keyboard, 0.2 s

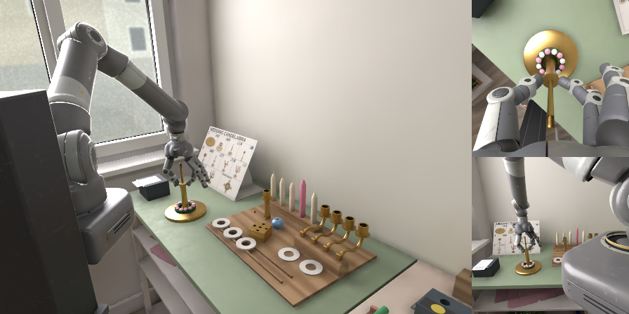R -241 501 1185, 0 100 0, 100 0 -6, 27, tips 0 -26 175, 30 96 176, 0 24 177, -30 96 176. Base. Camera 1405, -2 33 95, 100 5 0

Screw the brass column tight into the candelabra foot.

> e24 x15
